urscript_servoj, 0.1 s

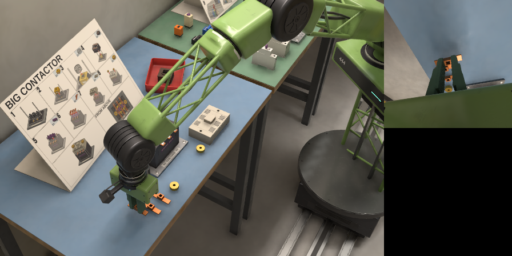R joints -18 60 60 0 60 -20, 1047 325 27, 0 0 -100, 61 -79 0, 15. Torso joints 629. Base. Camera 1154 1017 1024, -24 -66 -71, -94 34 1
servoj([-0.3191, 1.0401, 1.0554, -0.0031, 1.0472, -0.3412])
rq_move(218)
set_torso([0.629])
set_base([0.000, 0.000, 0.0000])

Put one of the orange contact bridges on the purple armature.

servoj([-0.2979, 0.9788, 1.1118, -0.0029, 1.0530, -0.3627])
rq_move(235)
set_base([0.000, 0.000, 0.0003])
